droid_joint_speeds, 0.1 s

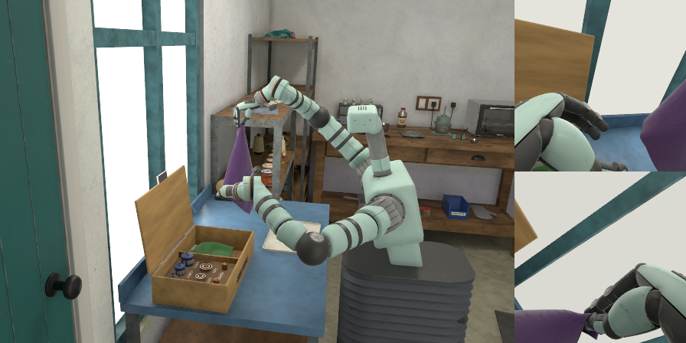R joints 142 45 -78 65 111 -100 71, 635 -60 443, 28 -12 -95, 95 17 25, 0, tips 13 34 105, 18 42 106, 5 38 105. L joints 72 69 -34 103 103 -53 83, 615 132 230, 0 -85 -53, -100 -1 1, 39, tips 13 -13 104, 18 -65 105, 3 -65 105. Torso joints 135. Base. Camera 290 1589 758, 16 -95 -28, -98 -17 3

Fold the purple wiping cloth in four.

[-0.11, 0.01, 0.14, 0.07, -0.07, -0.08, 0.06, 1.00, 0.000, 0.000, 0.000, 0.000, 0.000, 0.000, 0.000, 0.000, 0.000, -0.05, 0.00, 0.00, 0.02, -0.03, 0.03, 0.00, 0.51, 0.000, 0.000, 0.000, 0.000, 0.000, 0.000, 0.000, 0.000, 0.000, 0.016, 0.000, 0.000, 0.00]
